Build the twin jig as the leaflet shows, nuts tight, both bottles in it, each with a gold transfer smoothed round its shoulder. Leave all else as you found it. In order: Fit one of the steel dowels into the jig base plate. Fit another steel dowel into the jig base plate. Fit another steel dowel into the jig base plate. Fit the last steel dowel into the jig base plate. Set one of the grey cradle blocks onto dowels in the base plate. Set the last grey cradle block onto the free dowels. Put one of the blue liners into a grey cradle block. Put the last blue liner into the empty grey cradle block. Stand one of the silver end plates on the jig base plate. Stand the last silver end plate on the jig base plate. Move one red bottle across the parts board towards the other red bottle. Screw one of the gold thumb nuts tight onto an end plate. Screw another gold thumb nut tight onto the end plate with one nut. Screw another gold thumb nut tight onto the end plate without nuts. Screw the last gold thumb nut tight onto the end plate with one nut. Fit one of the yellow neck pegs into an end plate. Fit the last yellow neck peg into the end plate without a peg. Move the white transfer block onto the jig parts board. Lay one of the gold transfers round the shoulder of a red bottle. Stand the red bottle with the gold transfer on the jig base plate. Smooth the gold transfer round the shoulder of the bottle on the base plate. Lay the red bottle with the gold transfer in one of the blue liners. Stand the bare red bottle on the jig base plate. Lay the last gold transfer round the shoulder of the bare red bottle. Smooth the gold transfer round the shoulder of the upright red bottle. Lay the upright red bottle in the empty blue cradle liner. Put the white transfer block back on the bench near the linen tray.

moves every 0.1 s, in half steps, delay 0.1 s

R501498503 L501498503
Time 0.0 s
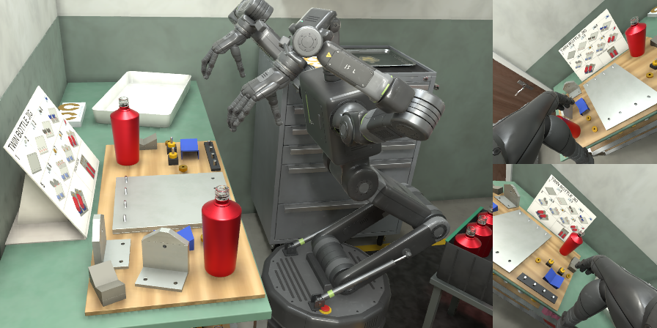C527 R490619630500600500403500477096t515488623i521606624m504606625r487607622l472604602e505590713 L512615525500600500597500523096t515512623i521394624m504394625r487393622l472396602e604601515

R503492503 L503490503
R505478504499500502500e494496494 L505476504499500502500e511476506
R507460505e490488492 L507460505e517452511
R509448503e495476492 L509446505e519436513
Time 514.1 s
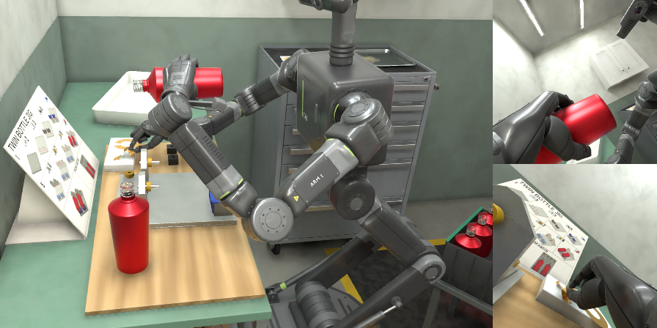C527 R420673603430571491430429491000t515539624i516553626m506544572r490541564l479539558e511655678 L473599546513548587509587451069t516499624i521414625m504415626r488415622l472409607e519649472

R488476498505500468500e460458500
R488478498503500469500
R490480498504500472500
R492484497503500475500
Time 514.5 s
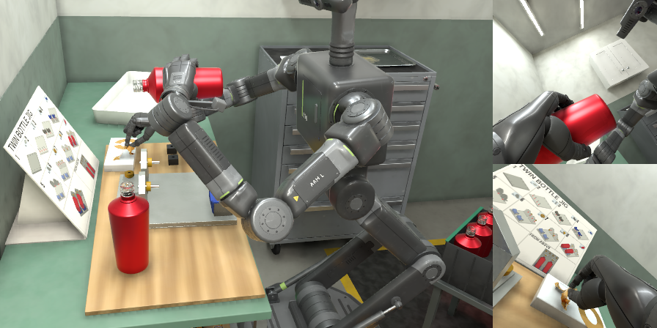C527 R418669603448585494416447490000t515539624i516553626m506544572r490541564l479539558e504647677 L473599546513548587509587451069t516499624i521414625m504415626r488415622l472409607e519649472

R495488496502498482500
R497492497
R500496500501500498500
hold
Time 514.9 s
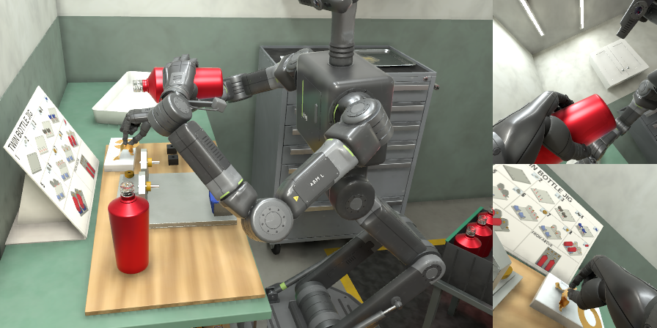C527 R417668603455589494412454488000t515539624i516553626m506544572r490541564l479539558e501645676 L473599546513548587509587451069t516499624i521414625m504415626r488415622l472409607e519649472

hold
R503496499
R503496499500500500500
R501490498501500492500
R498482499502500484500 Lt499440485r501508499l500502501
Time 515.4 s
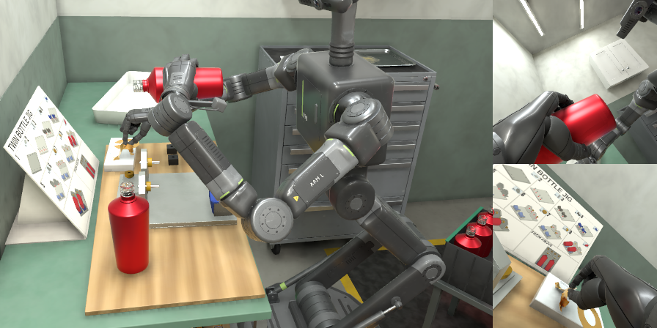C527 R417668603457590494411456488000t515539624i516553626m506544572r490541564l479539558e500645676 L473599546513548587509587451069t516499624i521414625m504415626r488415622l472409607e519649472

R496476499504500478500
R494472498503500474500
R494470498504500472500
R494470498505500470500
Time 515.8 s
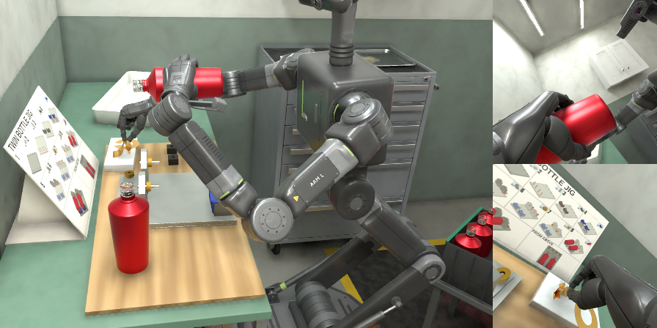C527 R416663602474597497404474488000t515539624i516553626m506544572r490541564l479539558e494640672 L473599546513548587509587451069t516499624i521415625m504415626r488414622l472408608e519649472

R494470498505500470500
R494472498504500472500
R496476499503500475500
R498482499502500482500
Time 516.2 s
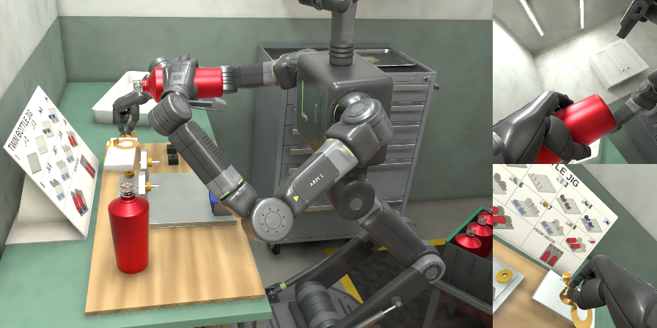C527 R415658602495600499401495487000t515539624i516553626m506544572r490541564l479539558e488634667 L473599546513548587509587451069t516499624i521415625m504415626r488414622l472408608e519649472

R501488498502500490500
R502492501
hold
R502496501500500500500
